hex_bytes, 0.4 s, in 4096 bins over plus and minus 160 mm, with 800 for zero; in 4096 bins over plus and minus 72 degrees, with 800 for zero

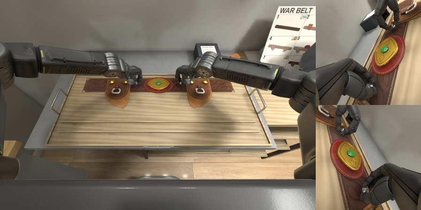R 112 518 454, 0 100 0, -57 0 82, 10, tips 12 26 105, 20 48 106, 5 49 105, -9 36 47, -18 35 42. L -101 519 452, 0 100 0, -57 0 -82, 8, tips 13 -27 104, 20 -45 105, 5 -50 105, -9 -36 47, -18 -35 43. Base. Head 0 58. Camera 552, 0 85 53, 100 0 0

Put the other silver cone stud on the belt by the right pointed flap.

7FC80384E800800800FEF8008008007FB7E67F280080080080080080080080080080980B85C800800800FFF800800800800800800800800800800800800800800800800800800800800
